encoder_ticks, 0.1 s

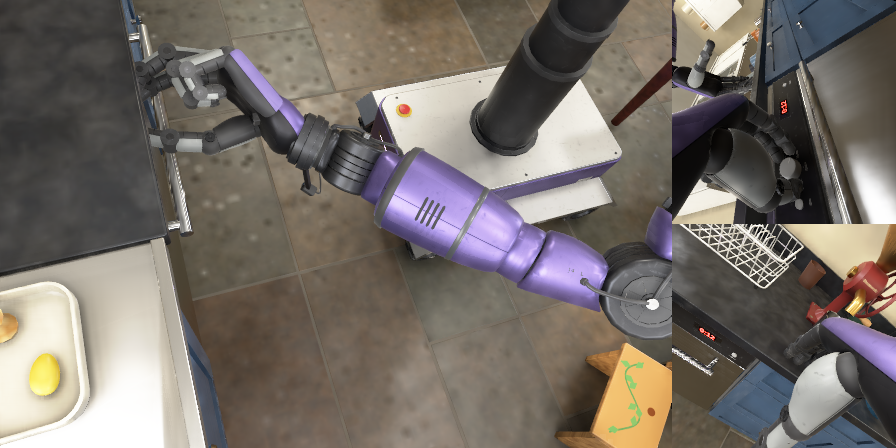R joints 67 31 -41 103 38 -99 42, 866 -274 944, 0 0 -100, 100 0 0, 168, tips 26 -18 216, 37 182 218, 7 183 219, -22 184 213, -49 181 180. L joints 42 33 -61 92 -92 -19 59, 944 122 791, 100 0 0, 0 97 -26, 45, tips 26 -46 217, 42 -118 220, 11 -118 219, -17 -71 107, -39 -70 95. Torso joints 353. Camera 891 655 1504, -23 -35 -91, -95 30 12
2806,2399,1585,3216,2485,917,2524,168,26,-18,216,37,182,218,7,183,219,-22,184,213,-49,181,180,2521,2428,1356,3099,1007,1834,2724,45,26,-46,217,42,-118,220,11,-118,219,-17,-71,107,-39,-70,95,353

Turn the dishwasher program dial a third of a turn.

2806,2399,1585,3216,2485,917,2524,168,26,-18,216,37,182,218,7,183,219,-22,184,213,-49,181,180,2519,2428,1358,3102,1010,1834,2720,46,26,-46,217,42,-118,220,11,-118,219,-17,-71,111,-37,-69,103,353
